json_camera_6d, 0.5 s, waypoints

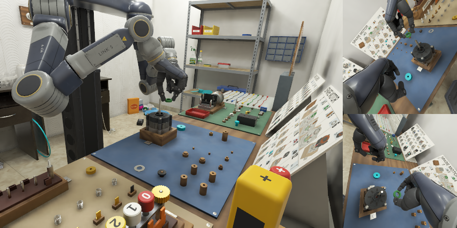R -8 -57 673, -8 92 37, 93 -6 35, 11, tips 15 28 124, 15 64 125, 6 44 71, -10 41 63, -21 40 57. L 7 -83 848, -7 95 32, -53 -30 79, 9, tips 17 -30 106, 18 -65 108, 6 -43 74, -10 -40 66, -21 -39 59. Base. Camera 332, 6 -95 -32
{"right": {"position": [-0.008, -0.057, 0.673], "rotation": [-0.347, -0.378, 0.858, 0.934, -0.061, 0.351], "gripper": 0.011, "thumb": [0.015, 0.028, 0.124], "index": [0.015, 0.064, 0.125], "middle": [0.006, 0.044, 0.071], "ring": [-0.010, 0.041, 0.063], "little": [-0.021, 0.040, 0.057]}, "left": {"position": [0.007, -0.083, 0.848], "rotation": [-0.844, 0.117, -0.524, -0.533, -0.302, 0.790], "gripper": 0.009, "thumb": [0.017, -0.030, 0.106], "index": [0.018, -0.065, 0.108], "middle": [0.006, -0.043, 0.074], "ring": [-0.010, -0.040, 0.066], "little": [-0.021, -0.039, 0.059]}, "base": [0.000, 0.000, 0.000]}

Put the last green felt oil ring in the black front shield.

{"right": {"position": [-0.039, -0.077, 0.706], "rotation": [-0.372, -0.381, 0.846, 0.924, -0.066, 0.377], "gripper": 0.000, "thumb": [0.015, 0.032, 0.123], "index": [0.015, 0.061, 0.125], "middle": [0.006, 0.044, 0.071], "ring": [-0.010, 0.041, 0.063], "little": [-0.021, 0.040, 0.057]}, "left": {"position": [0.007, -0.082, 0.848], "rotation": [-0.843, 0.118, -0.525, -0.534, -0.302, 0.790], "gripper": 0.009, "thumb": [0.017, -0.030, 0.106], "index": [0.017, -0.064, 0.108], "middle": [0.006, -0.044, 0.074], "ring": [-0.010, -0.040, 0.065], "little": [-0.021, -0.039, 0.060]}, "base": [0.000, 0.000, 0.000]}
